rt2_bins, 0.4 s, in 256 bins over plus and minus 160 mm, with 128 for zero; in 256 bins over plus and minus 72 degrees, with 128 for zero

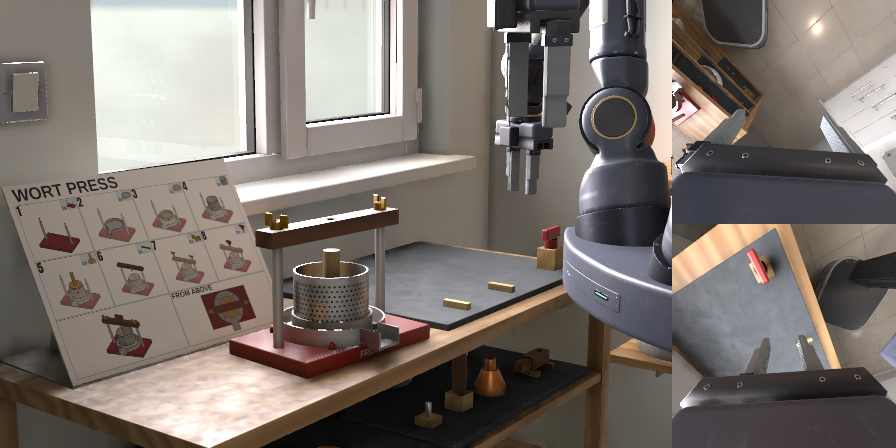R 128 -485 188, 1 1 -100, -40 92 0, 40. L 392 422 406, 0 0 -100, 0 100 0, 110. Base. Camera 708 1430 490, -12 -98 -18, -99 12 -1

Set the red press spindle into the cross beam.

0 77 85 102 128 128 155 163 128 128 128 128 128 128 0 128 128 128
